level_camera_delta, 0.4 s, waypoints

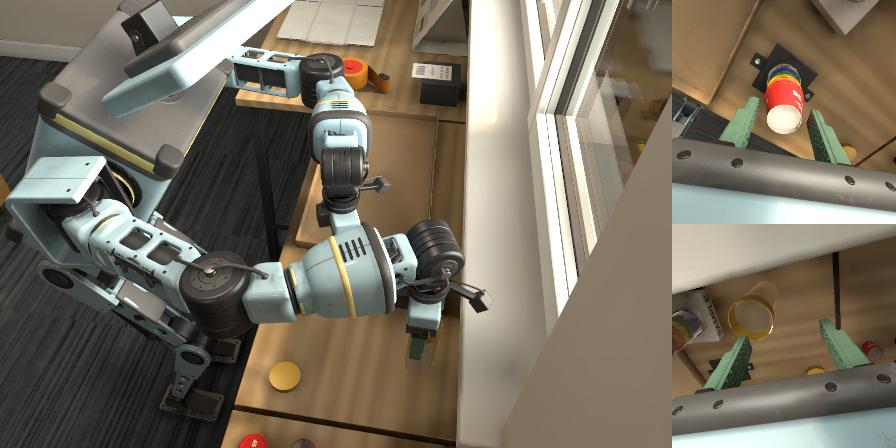R 138 829 528, 0 100 1, -17 1 -99, 78. L 9 865 749, 0 100 0, 21 0 -98, 56. Base. Camera 1002, 0 73 68, 100 0 0

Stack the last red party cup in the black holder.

R499500501499500500500 L501453514500498500500 B500499500
